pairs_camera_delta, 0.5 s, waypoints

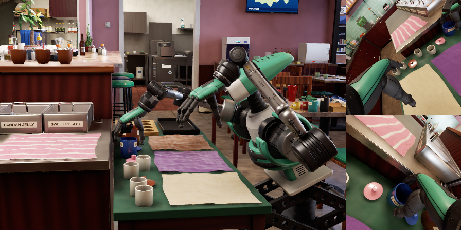R -164 102 1497, -2 99 16, -99 0 -13, 76, tips 15 1 124, 23 93 125, 6 90 126, -10 40 66, -22 39 60. L 81 24 1182, -2 98 18, 99 0 14, 96, tips 15 12 123, 21 -106 124, 4 -106 125, -13 -107 122, -28 -104 102. Base. Camera 432, 2 -98 -18

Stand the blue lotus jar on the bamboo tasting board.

R: position x=-3 y=+2 z=+1 rotation rx=+0.1 ry=+0.1 rz=-0.8 grip=-11 thumb thumb_x=+0 thumb_y=+5 thumb_z=+0 index index_x=+0 index_y=-7 index_z=+0 middle middle_x=+0 middle_y=-5 middle_z=+0 ring ring_x=+0 ring_y=+0 ring_z=+0 little little_x=+0 little_y=+0 little_z=+0 | L: position x=-1 y=+0 z=+0 | base forward=+0 left=+0 turn_left=+0.0
